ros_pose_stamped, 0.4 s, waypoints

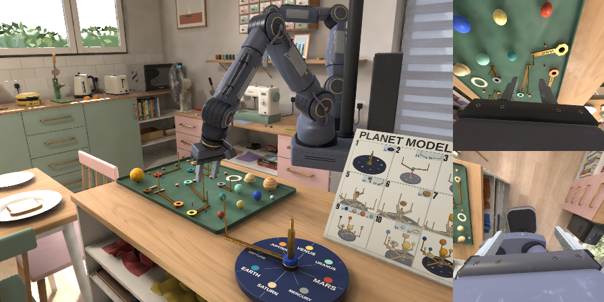R 354 -131 1247, 0 0 -100, 0 -100 0, 110. L 298 585 941, 31 -18 -93, 49 87 0, 44. Base. Camera -215 1416 1317, 45 -85 -29, -89 -46 -3
right_pose: {position: {x: 0.3536, y: -0.1308, z: 1.2473}, orientation: {x: 1.000, y: 0.000, z: -0.001, w: 0.001}}
right_gripper: {position: 0.1100}
left_pose: {position: {x: 0.2975, y: 0.5849, z: 0.9408}, orientation: {x: 0.250, y: 0.951, z: -0.047, w: 0.175}}
left_gripper: {position: 0.0439}
base: {forward: 0.0000, left: 0.0000, turn_left: 0.000}

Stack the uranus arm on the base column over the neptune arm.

right_pose: {position: {x: 0.3536, y: -0.1309, z: 1.2473}, orientation: {x: 1.000, y: 0.000, z: -0.001, w: 0.000}}
left_pose: {position: {x: 0.4251, y: 0.4896, z: 0.9100}, orientation: {x: 0.309, y: 0.913, z: -0.086, w: 0.252}}
base: {forward: -0.0001, left: -0.0001, turn_left: 0.000}
